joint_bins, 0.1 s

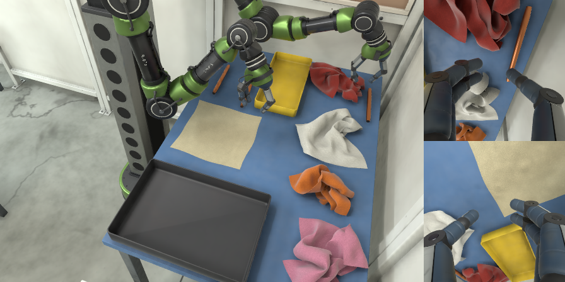R joints -23 1 139 -27 -107 -153, 421 -130 151, 0 0 -100, -94 34 0, 45, tips 0 -31 145, 12 31 147, -12 31 147. L joints -6 39 76 -8 -76 -169, 739 171 127, -1 0 -100, 99 11 -1, 34, tips 0 26 145, 12 -25 147, -12 -25 147. Torso joints 567. Base. Camera 583 -924 892, -24 61 -75, 93 36 0

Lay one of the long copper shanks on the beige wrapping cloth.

128 128 128 128 128 128 91 128 128 128 128 128 128 128 128 128 129 135 111 129 139 128 69 128 128 128 128 128 128 128 128 128 128 128 128 128
